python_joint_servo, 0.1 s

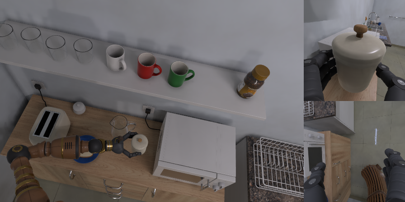R joints 27 99 135 -82 85 -2, 419 -370 513, 41 1 -91, -62 -73 -28, 126, tips 0 -75 145, 23 74 147, 0 74 147, -23 74 147. L joints -17 71 117 56 -7 100, 588 359 348, 88 -41 -23, -42 -91 0, 78, tips 0 52 145, 23 -44 147, 0 -44 146, -23 -44 147. Torso joints 884. Camera 285 31 1574, 37 36 -86, 82 -56 12
right.servo_j([0.464, 1.719, 2.362, -1.426, 1.490, -0.036])
right.gripper.move(0.126)
right.move_thumb(0.000, -0.075, 0.145)
right.move_index(0.023, 0.074, 0.147)
right.move_middle(0.000, 0.074, 0.147)
right.move_ring(-0.023, 0.074, 0.147)
left.servo_j([-0.298, 1.242, 2.049, 0.975, -0.119, 1.749])
left.gripper.move(0.078)
left.move_thumb(0.000, 0.052, 0.145)
left.move_index(0.023, -0.044, 0.147)
left.move_middle(0.000, -0.044, 0.146)
left.move_ring(-0.023, -0.044, 0.147)
torso.move(0.884)

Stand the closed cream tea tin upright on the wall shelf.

right.servo_j([0.472, 1.703, 2.362, -1.431, 1.507, -0.035])
left.servo_j([-0.181, 1.229, 2.110, 0.773, -0.288, 1.997])
left.gripper.move(0.063)
left.move_thumb(0.000, 0.026, 0.143)
left.move_index(0.023, -0.029, 0.146)
left.move_middle(0.000, -0.030, 0.145)
left.move_ring(-0.023, -0.029, 0.146)
